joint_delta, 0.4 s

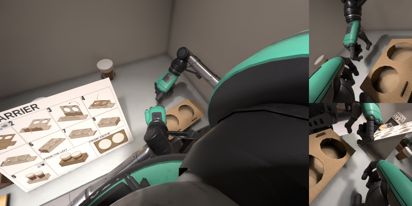R joints 2 39 5 94 79 -99 -92, 352 -319 64, -1 6 -100, -10 99 6, 21, tips 17 22 106, 17 71 107, 7 44 74, -10 40 66, -21 39 59. L joints 26 3 -85 106 -16 -74 60, 257 -218 90, 15 -17 -97, -83 52 -22, 26, tips 16 -18 106, 16 -75 108, 6 -43 74, -10 -40 66, -21 -39 59. Torso joints 328. Base. Head -36 54. Camera 79 -43 593, 44 -34 -83, -59 -81 3

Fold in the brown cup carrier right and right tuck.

R700460384255460497386499t500500500i500500500m500500500r500500500l500500500 L581476500458672572358499t500499500i500500500m500500499r500500500l499500500 B500500500
